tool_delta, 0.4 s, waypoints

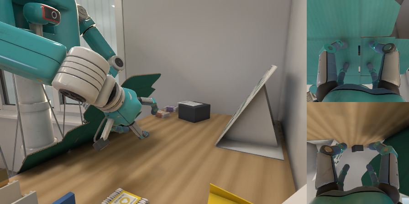R -39 139 450, 34 58 74, -39 -63 67, 70, tips 0 -42 123, 42 0 123, 0 42 123, -41 0 123. L -196 263 734, 61 70 -37, -6 50 86, 71, tips 0 42 123, 40 0 123, 0 -42 123, -43 0 123. Base. Camera 1057, 0 20 98, 100 2 0

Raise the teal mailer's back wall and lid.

R496505511500500500501t500499500i501500500m500501500r500500500 L500500506500500500501t500499500i513500500m500500500r504500501 B500500500
